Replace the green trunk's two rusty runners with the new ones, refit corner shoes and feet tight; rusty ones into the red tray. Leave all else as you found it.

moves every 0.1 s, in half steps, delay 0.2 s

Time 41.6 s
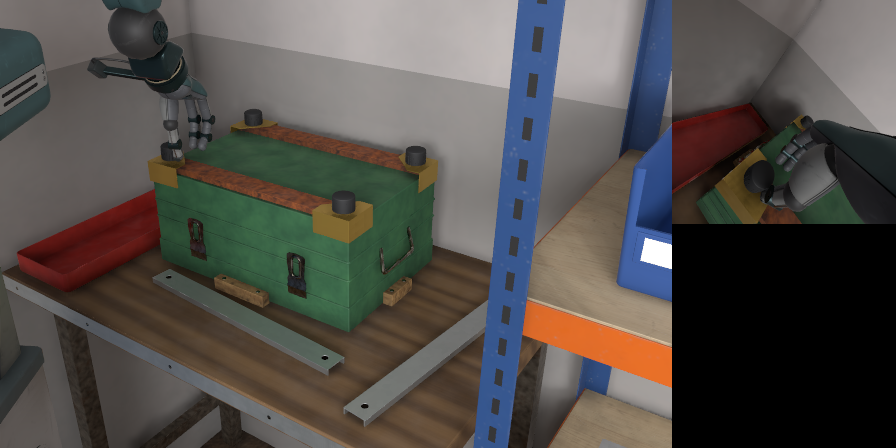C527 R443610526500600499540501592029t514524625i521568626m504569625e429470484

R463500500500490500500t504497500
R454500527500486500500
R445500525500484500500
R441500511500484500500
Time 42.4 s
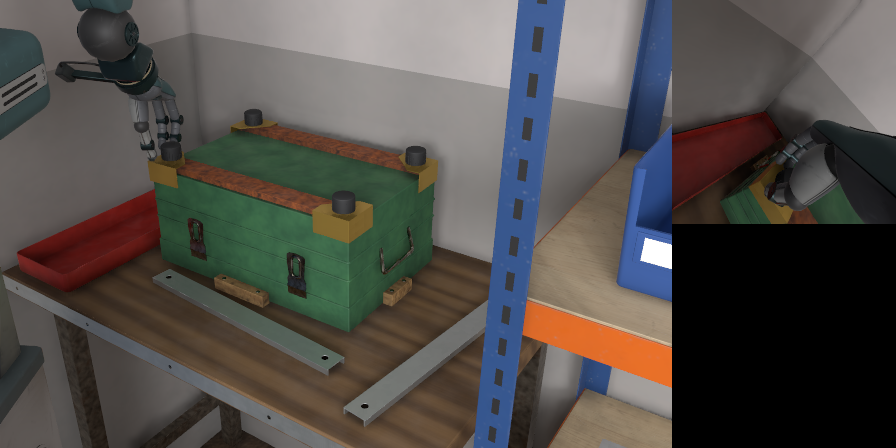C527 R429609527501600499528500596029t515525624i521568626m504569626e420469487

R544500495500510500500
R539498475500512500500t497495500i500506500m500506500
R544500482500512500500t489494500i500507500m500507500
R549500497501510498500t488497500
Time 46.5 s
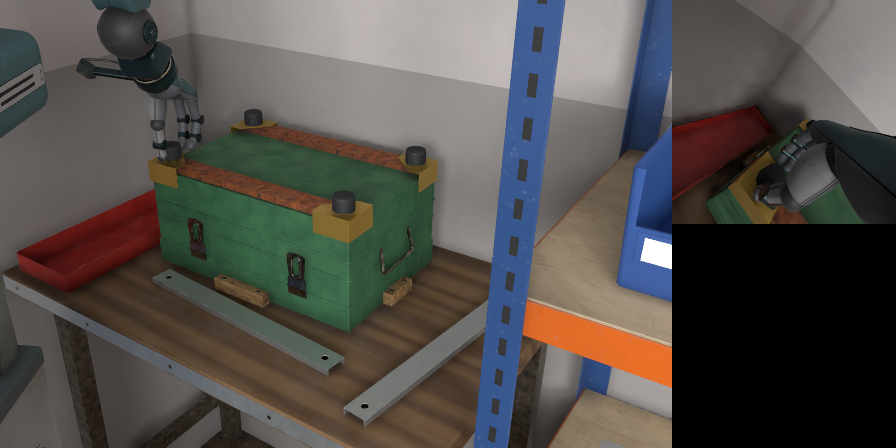C527 R440609527500600499538501593038t518515626i521568625m504569625e427470485

R500500463t499505499
R478498471500498500500t503500500
R463500500500490500500
R454500527500486500500t503498500
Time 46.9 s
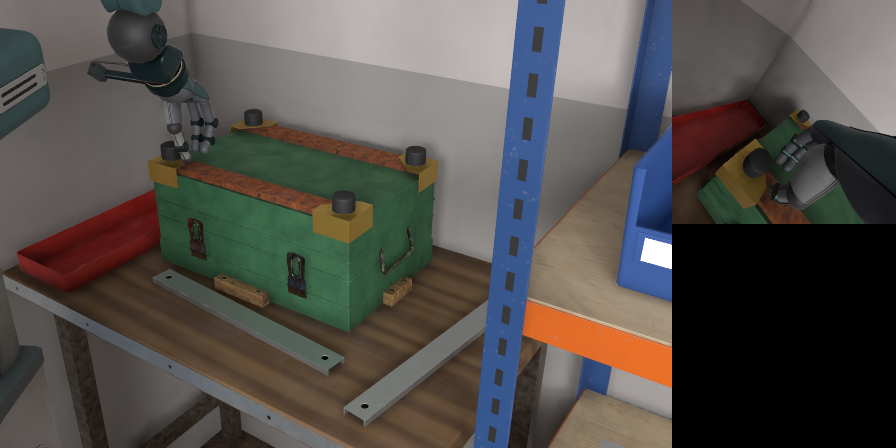C527 R441609521500600500540500592027t512527624i521568625m504569625e429469484

R445502525500484500500
R441500511499486502500t501500500
R457500516499488502500
R481500529m500498500
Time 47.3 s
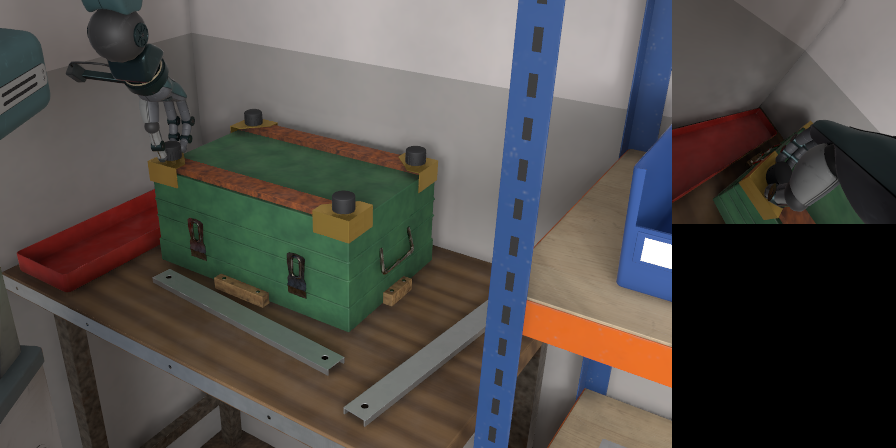C527 R431609525500600500531500595030t515525624i521568625m504570626e422469486

R514500533500502500500
R539500522502508501500
R544500495500510500500
R539500475500510500500
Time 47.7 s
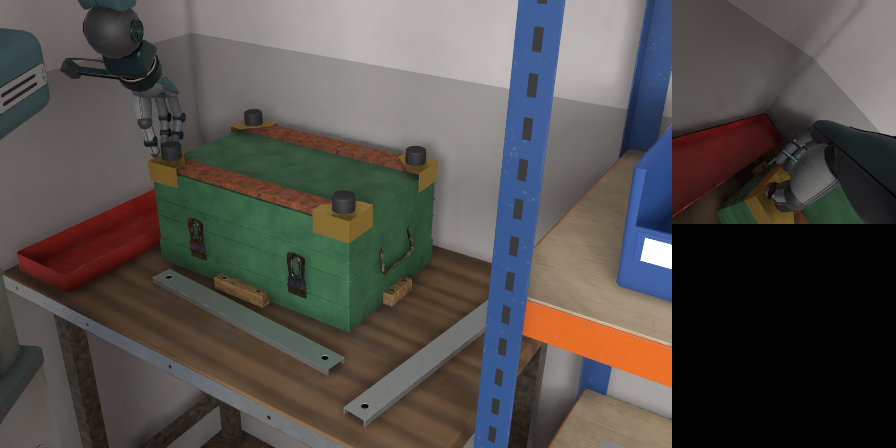C527 R432610530500600499531501595030t519524625i521568625m504568626e422470487

R544500482501510498500t492502500
R551500496501510498500t485504500
R545500490501510498500t485512499
R526502475500508500500t489516498
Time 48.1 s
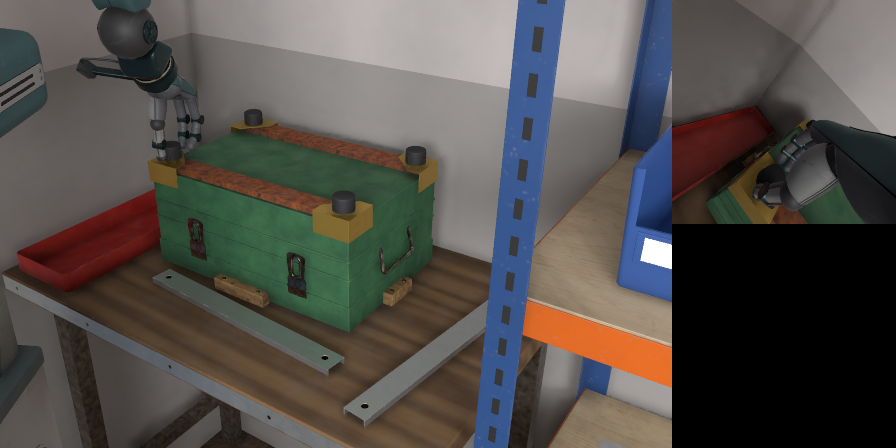C527 R440609527500600499538501593039t520514626i521568625m504568626e427470485

R500500463t497506499
R478498471501496498500t502500500
R463500500501490498500t505497500
R456502528500486500500
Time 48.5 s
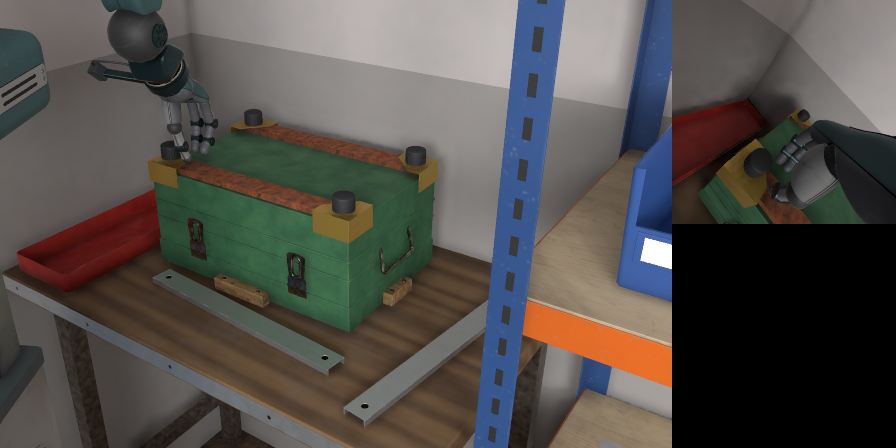C527 R441609521500600500540500592026t511528624i521568625m504568626e429469484

R445500525499486502500
R441498511500486500500
R457500516500488500500t501501500
R483502530
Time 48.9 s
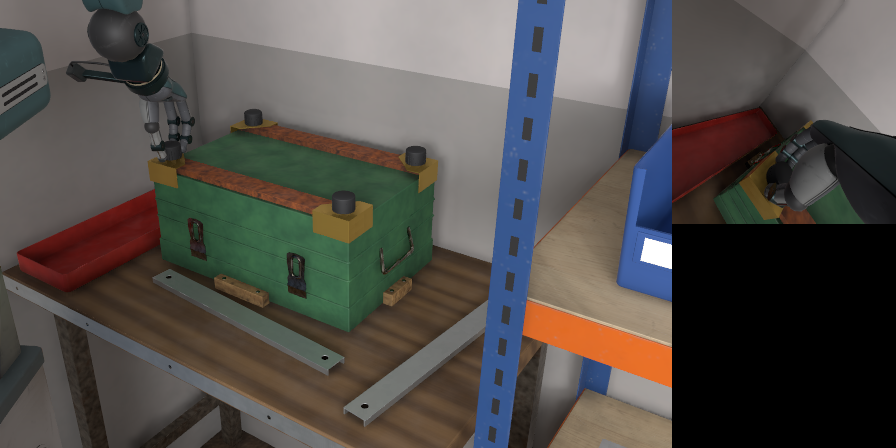C527 R431609525500600500531500595029t515525624i521568625m504570626e422469486

R515500531500502500500
R537500521500508500500
R541500495500510500500
R538498477500510500500t496495500i500506500m500506500
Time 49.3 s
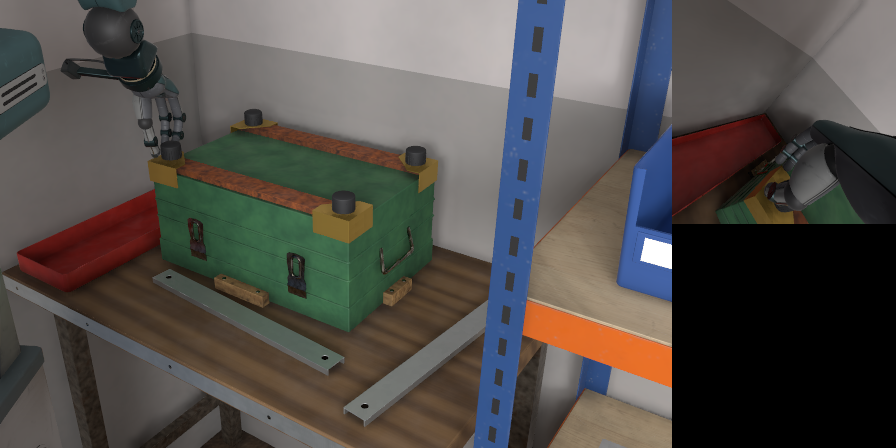C527 R432610530500600499530501595030t519523625i521568625m504568626e422470487

R544500482500510500500t489494500i500507500m500507500
R551500496501510498500t487497499i500506500
R543500489501510498500t489503499
R522500474500508500500t495504499
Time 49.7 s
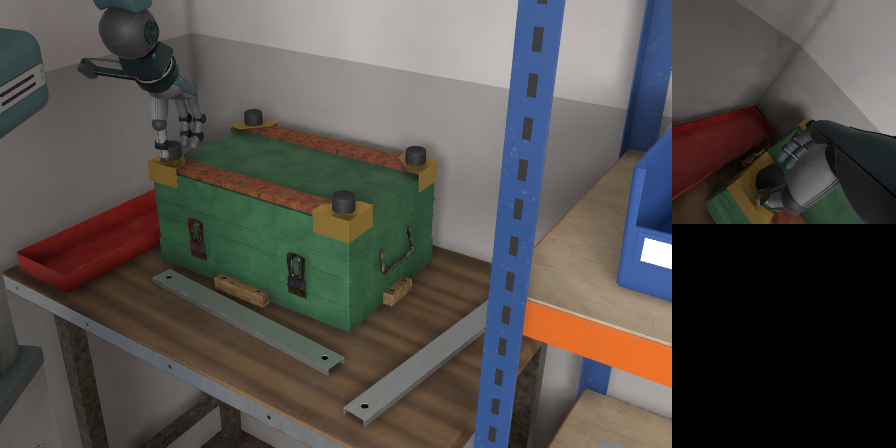C527 R441609527500600499538501593047t516513625i521575625m504575626e427470485

R494498479500500500500t501502500
R473498501500492500500t504502500
R466498513500490500500
R468498513500492500500
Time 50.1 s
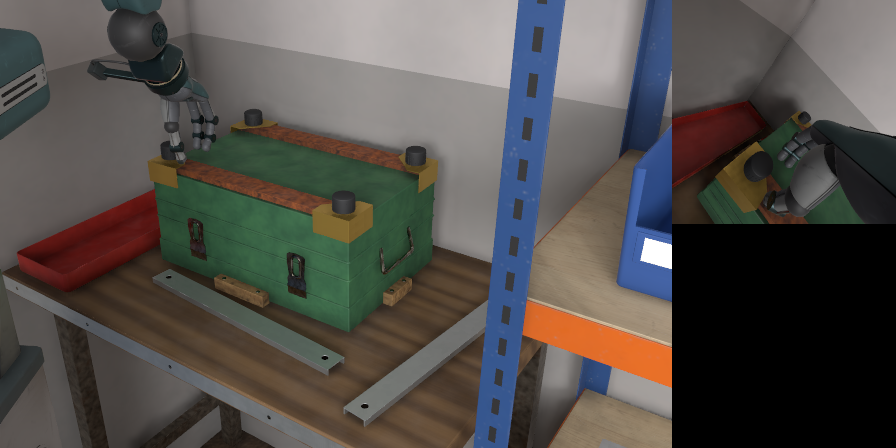C527 R441609524500600499538500592044t513517624i521575625m504575626e428469484

R479498506
hold
hold
hold
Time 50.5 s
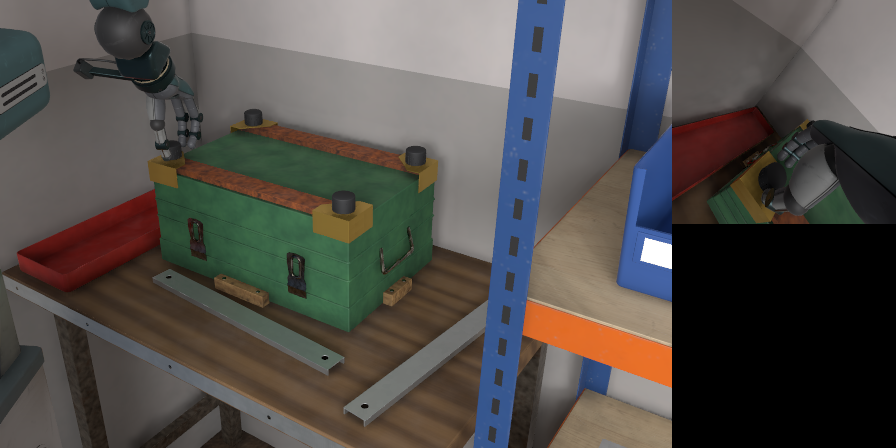C527 R436609526500600500535500594043t515518624i521575625m504575626e425469485

hold
Rt501500501i500495500m500494500
R499500502
Ri500495500m500494500
Ri500495500m500494500
Ri500495500m500494500
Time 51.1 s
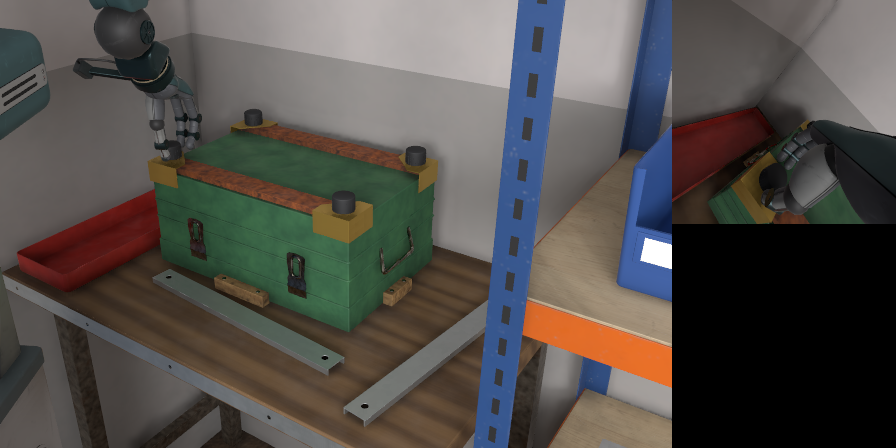C527 R436609526500600500535500594039t515517625i521571625m504570626e425469485

Rt500501499i500495500m500494499
Ri500495500m500494499
Ri500495500m500494500
Ri500495500
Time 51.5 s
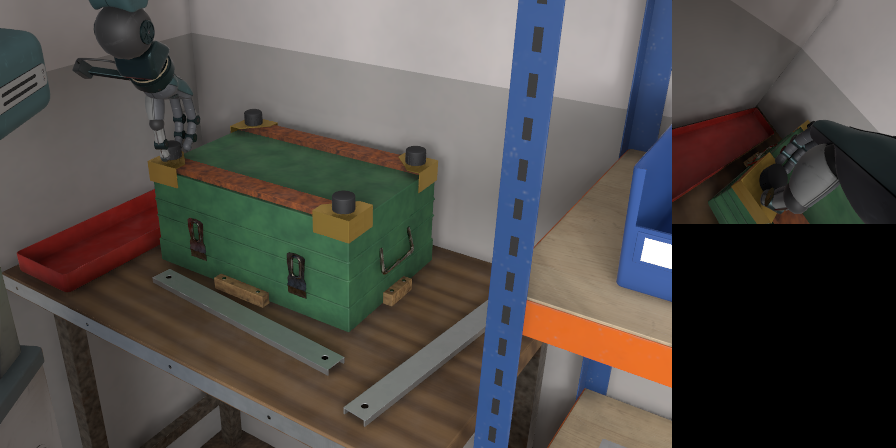C527 R436609526500600500535500594033t515517625i521565625m504563625e425469485

Ri500495500m500495500
Ri500495500m500495500
Rm500495500
Ri500500499m500495500
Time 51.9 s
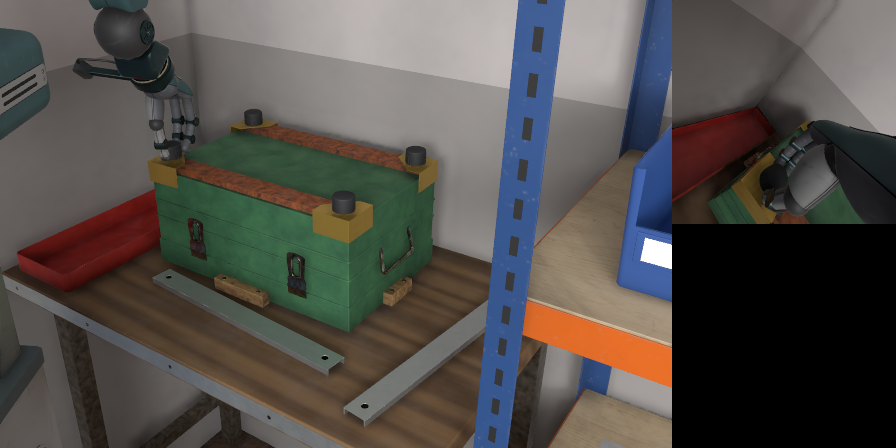C527 R436609526500600500535500594027t515517624i521560626m504557625e425469485

Rt501507500i500497499m500499499
Rt501511499i500494498m500499498
Rt501509500i500495499
Rt501507499
hold
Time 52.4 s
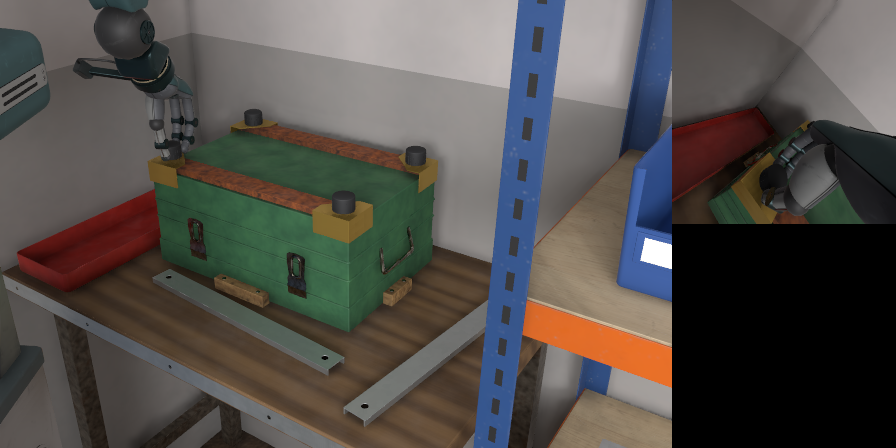C527 R436609526500600500535501594024t514518624i521559625m504555625e425469485

Ri499495498
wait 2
R500498500
R500496500
R500494500
R500492500
R500492500t501509499i500494498
hold
Rt501510499i500493498m501497499
hold
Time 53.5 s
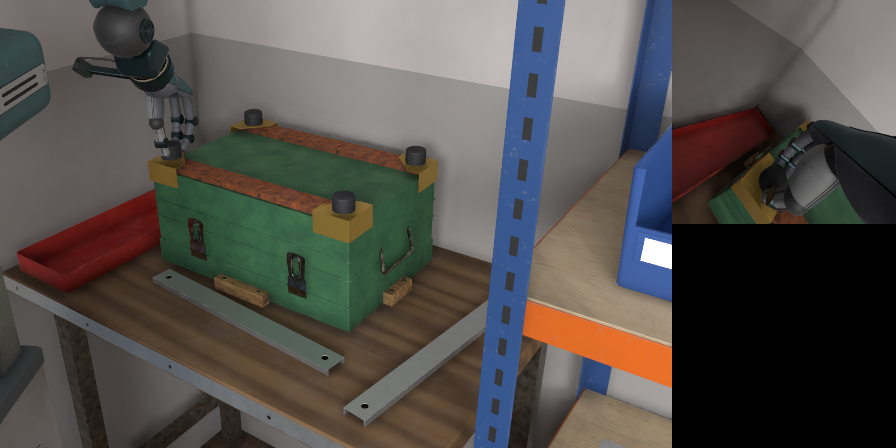C527 R436608526500600500535500594024t514518625i522559626m504555625e425469485

hold
R500500500
R500502500t501507499i499495498m500498499
R498502499t500503500i500499500m500499500
Rt500499500i500501500m500501500
Rt500497500i500504500m500504500
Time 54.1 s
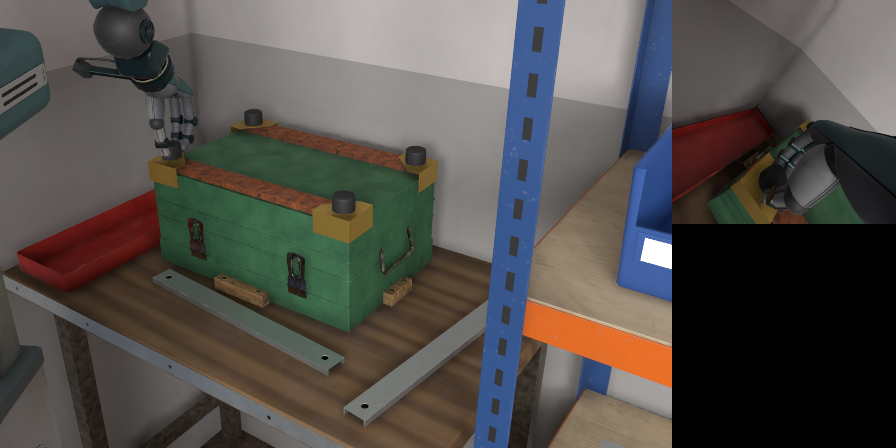C527 R436609526500600500535500594025t514517625i522559626m505555625e425469485

Rt500495500i500505500m500506500
R500502500t501492499i500517499m500520499
Rt501498500i500513500m500517500
Rt501504500m500511500
Rt500508500
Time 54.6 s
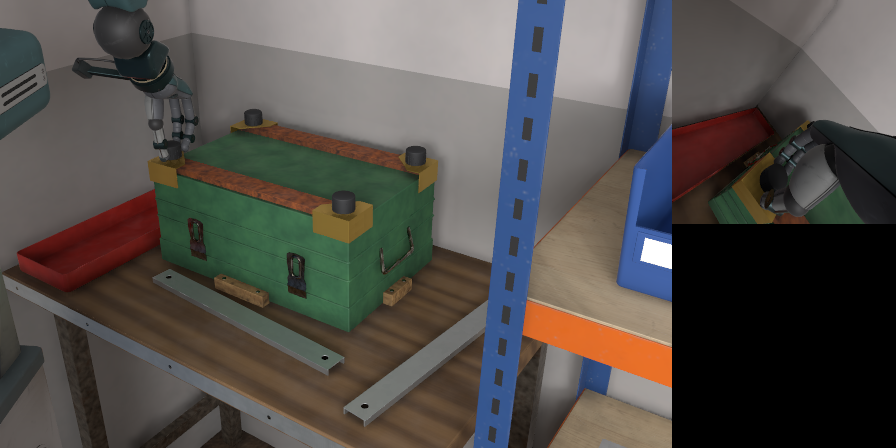C527 R436609526500600500535500594043t515511624i522570625m504568625e425469485

hold
Ri499500500
Rt500503500
hold
R503500500t500503500
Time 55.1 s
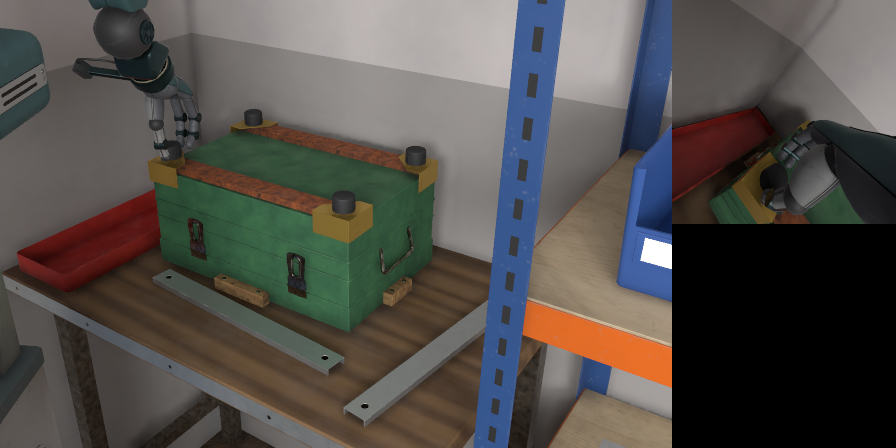C527 R436609526500600500535501594042t515517624i521575626m504574625e425469485

R518500494500504500500t500503500
R534502487500508500500t500503500
R538502485500510500500t500503500
R532502487500508500500t500501500
Rt500499500
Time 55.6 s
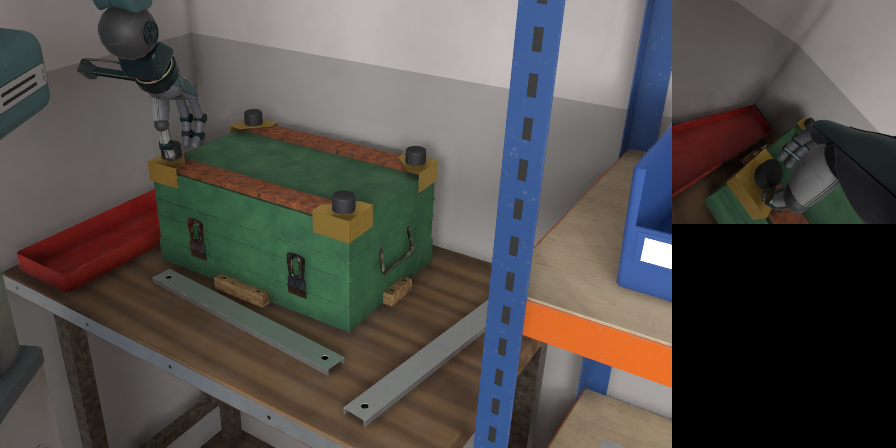C527 R440609524500600499538500592040t515520625i521575626m504574625e428469484

R505500497
hold
hold
hold
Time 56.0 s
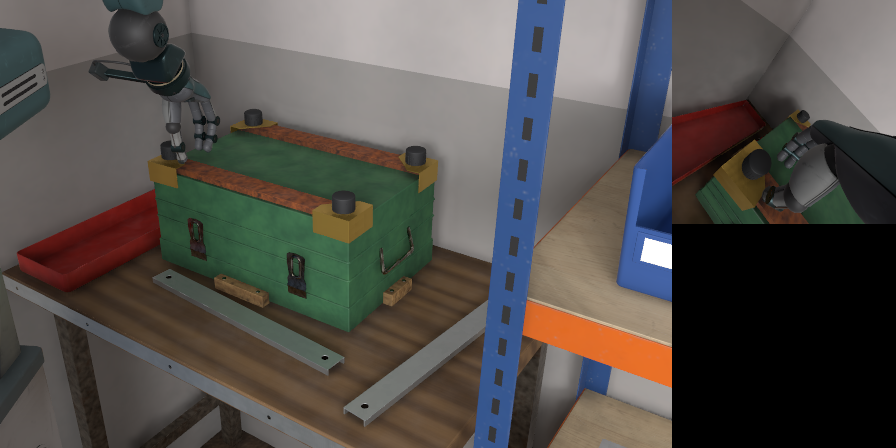C527 R443609523500600499541500591040t515520625i521575626m504574625e430469484

hold
R489500488t500505500i500494500m500495500
R476500482500496500500
R462500502500490500500t500505500m500495500
R454500527500486500500t500503499i500497499m500499500
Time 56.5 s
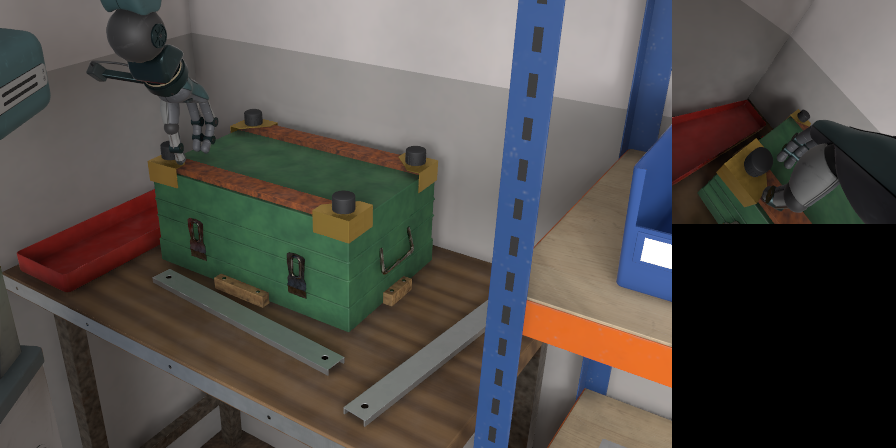C527 R441609521500600499540500592033t515523625i521570626m504571625e429469484

R444500526500484500500t500507499i500495499m500498500
R440500512500486500500t500501500i500499500m500499500
R456498518500490500500t501502500i501500500
R481500529500494500500t500498501i500502501
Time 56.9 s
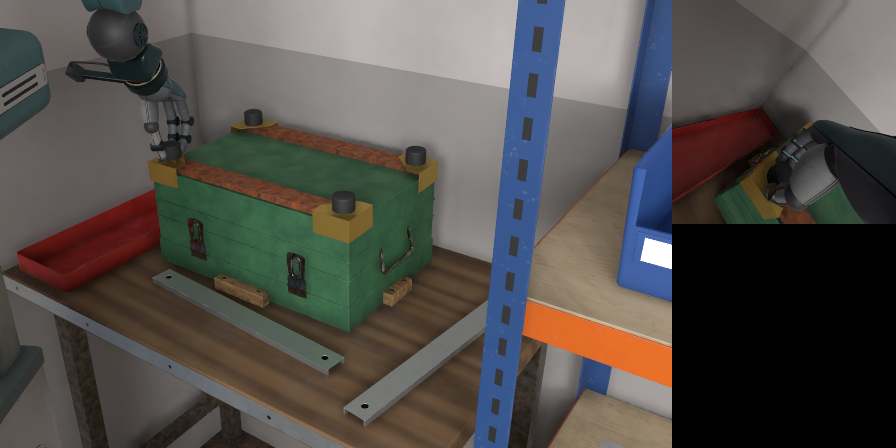C527 R431609525500600500530500595025t515528624i521566625m504569626e422469486

R515500531500502500500t500498500
R540500521500508500500i500501500
R542500496500510500500
R536500476500510500500
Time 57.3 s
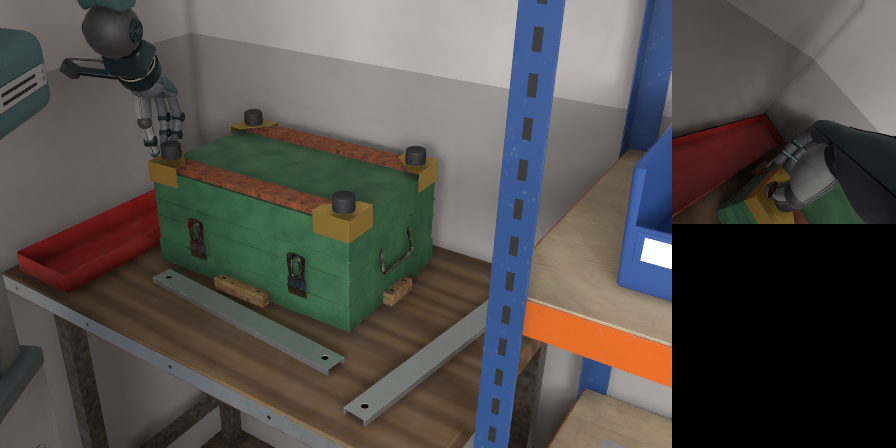C527 R432609530500600499530501595029t518524625i521568626m504568625e422470487

R542500481500510500500t491503500
R551500496500510500500t488506499
R545500493501510498500t488512498
R526500475501508498500t493514498
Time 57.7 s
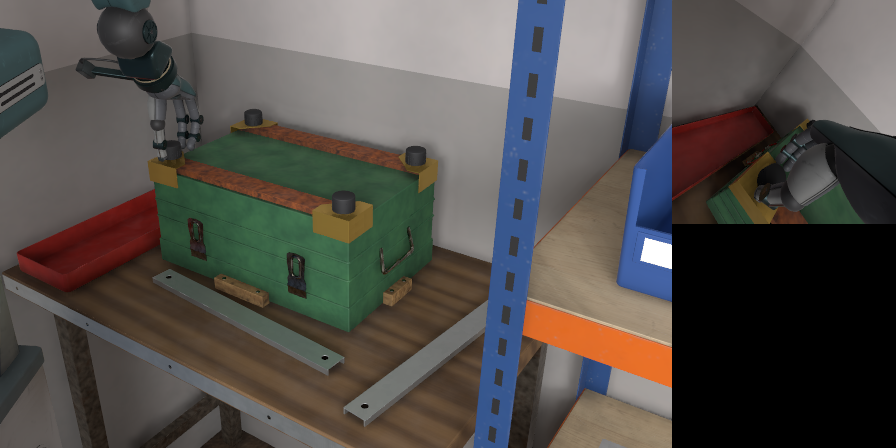C527 R440609527500600499537501593037t517516625i521568625m504568625e427470485

R500500463t498505499
R478498471500498500500t502500500
R463500500500492500500t504497501
R454500527500486500500t503491501i500506500m500506500
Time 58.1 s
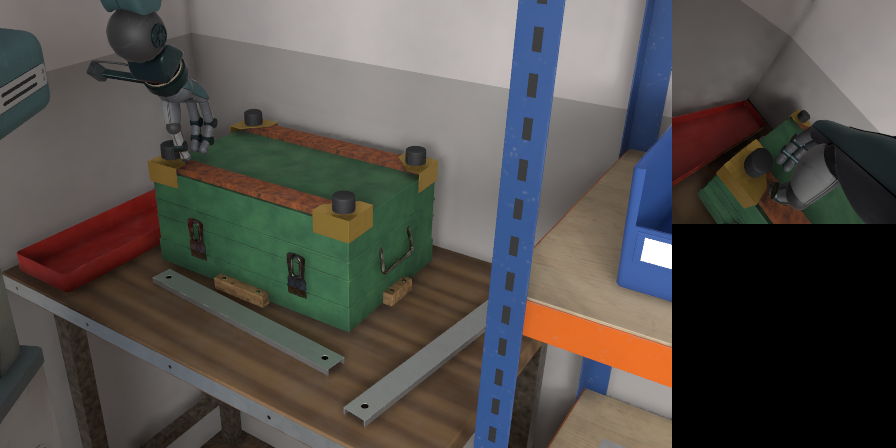C527 R441609521500600500540500592025t512528624i521568625m504568625e429469484

R445502525500484500500t501491500i500507500m500508500
R441500511500484500500t500493500i500506500
R456500515500488500500
R481500529
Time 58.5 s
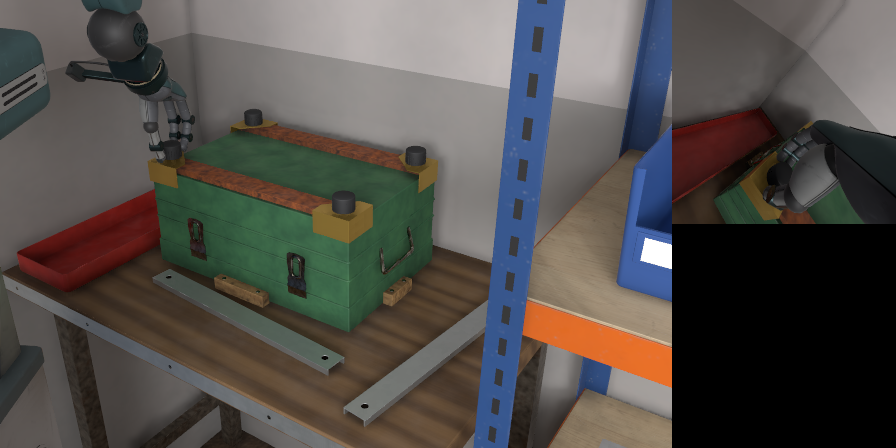C527 R431609525500600500530500595041t515519624i521575625m504575625e422469486

R510500519500502500500
R531498497500508500500
R538496485500510500500
R536498486500510500500
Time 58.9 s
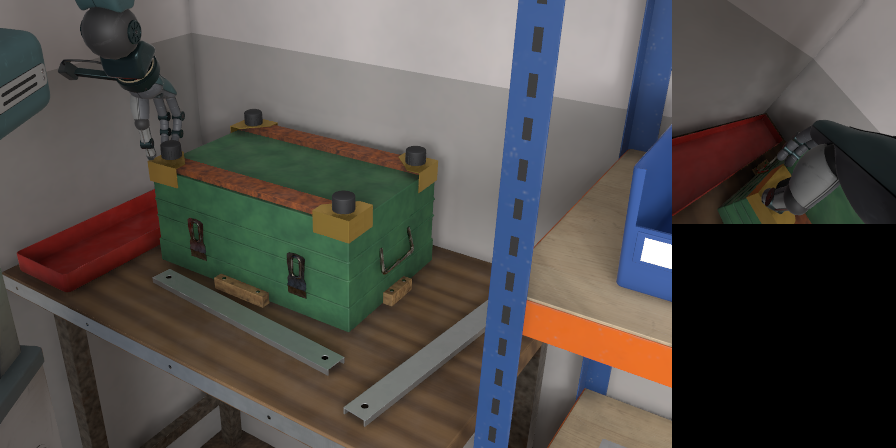C527 R431609528500600499530500595043t515518624i521576625m504576625e422469487

R522500492
hold
hold
Rt500501500
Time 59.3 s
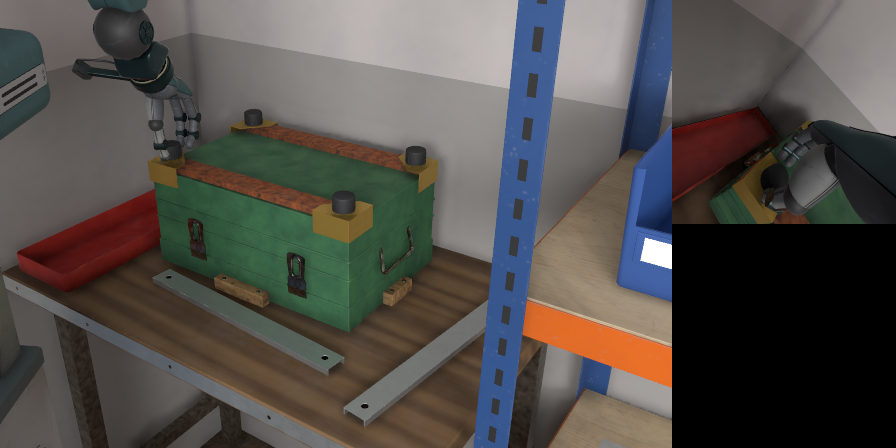C527 R436609526500600499534500594044t515517624i521576625m504576625e425469485

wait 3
Ri500495500m500495500
hold
Ri500495500m500495500
Ri500495500m500495500
